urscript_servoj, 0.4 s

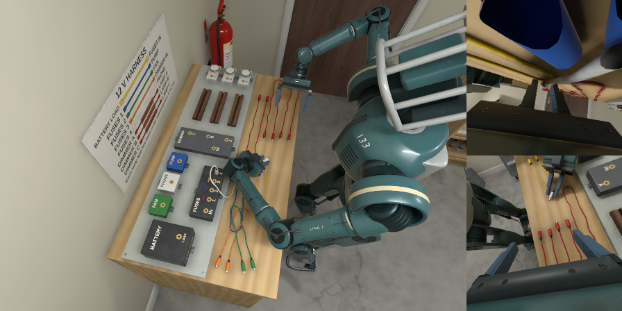R joints 23 100 -40 127 126 -53 108, 305 -274 150, 4 62 -79, 100 -8 -2, 110. L joints 44 12 -60 72 98 -83 93, 374 -64 15, -53 -63 -57, 77 -64 0, 25. Torso joints 453. Base. Camera 386 553 1019, 10 -52 -85, -98 -21 1
servoj([0.3956, 1.7494, -0.7003, 2.2187, 2.2032, -0.9289, 1.8917]) # right
rq_move(0) # right
servoj([0.7708, 0.2173, -1.0545, 1.2486, 1.7119, -1.4469, 1.6253]) # left
rq_move(196) # left
set_torso([0.453])
set_base([0.000, 0.000, 0.0000])

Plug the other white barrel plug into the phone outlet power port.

servoj([0.7638, 0.2229, -1.0525, 1.2588, 1.7137, -1.4424, 1.6345]) # left
rq_move(250) # left
set_base([0.000, 0.000, -0.0002])
